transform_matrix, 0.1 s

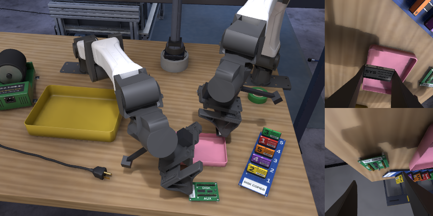R 524 72 51, -2 72 -69, -100 -3 -1, 75. L 373 160 73, 0 -25 -97, 100 5 -1, 47. Camera 952 61 644, -74 -8 -67, -11 99 0
right matrix: 0.030 -0.999 -0.019 0.524 -0.694 -0.035 0.719 0.072 -0.719 -0.009 -0.695 0.051; gripper: 0.075
left matrix: -0.056 0.998 0.001 0.373 0.966 0.055 -0.251 0.160 -0.251 -0.013 -0.968 0.073; gripper: 0.047

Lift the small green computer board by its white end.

right matrix: 0.012 -1.000 -0.028 0.524 -0.701 -0.028 0.713 0.072 -0.713 0.010 -0.701 0.039
left matrix: -0.057 0.998 0.002 0.373 0.966 0.055 -0.251 0.160 -0.251 -0.013 -0.968 0.073; gripper: 0.037
